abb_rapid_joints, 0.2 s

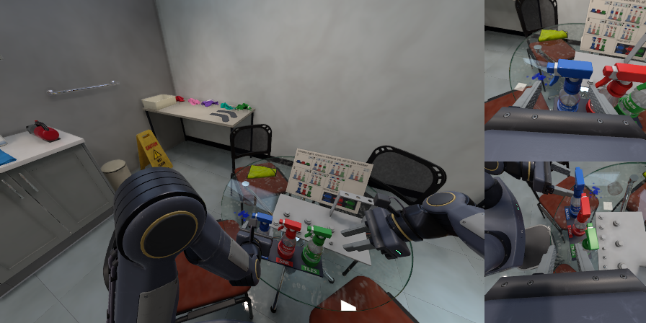R joints 18 -4 -3 109 17 74 -105, 348 -258 305, 13 57 -81, 98 -21 1, 35. L joints -56 38 -14 136 46 -49 -23, 429 -4 190, 86 -15 -48, -18 -98 0, 86. Torso joints 477. Base. Camera 58 10 758, 81 11 -57, 13 -99 0
T_ROB_R: MoveAbsJ [17.8,-4.1,-3.2,108.7,17.2,74.4,-104.7], vmax, fine, tool0;
T_ROB_R: g_MoveTo 35.1;
T_ROB_L: MoveAbsJ [-55.7,37.7,-13.7,135.8,46.3,-48.5,-22.5], vmax, fine, tool0;
T_ROB_L: g_MoveTo 85.6;
Set_torso [476.9];
Set_base [0.0,0.0,0.0];

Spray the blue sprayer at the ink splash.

T_ROB_L: MoveAbsJ [-52.8,40.4,-14.0,133.1,42.7,-47.9,-21.2], vmax, fine, tool0;
